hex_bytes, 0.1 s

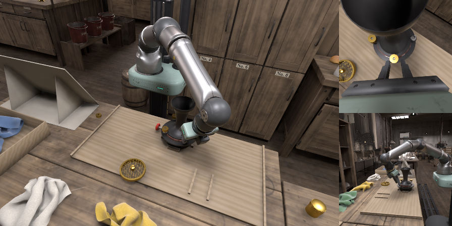R 104 518 507, -17 89 42, 93 0 36, 30. Camera 610, 4 62 78, 100 -6 0

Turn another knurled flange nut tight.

8AF7FE85A800800800BBE
